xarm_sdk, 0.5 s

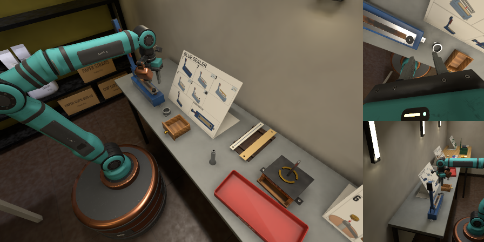R 441 -122 186, 0 0 -100, 33 -94 0, 44. Base. Camera -71 -747 710, 50 46 -74, 60 -80 -9
arm.set_servo_cartesian([441.4, -121.8, 186.1, 179.8, 0.0, 19.4])
arm.set_gripper_position(342)
base.move(0.0, 0.0, 0.0)

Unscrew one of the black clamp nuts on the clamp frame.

arm.set_servo_cartesian([440.9, -121.7, 186.3, 179.9, -0.1, 19.4])
base.move(16.2, 49.4, 0.0)
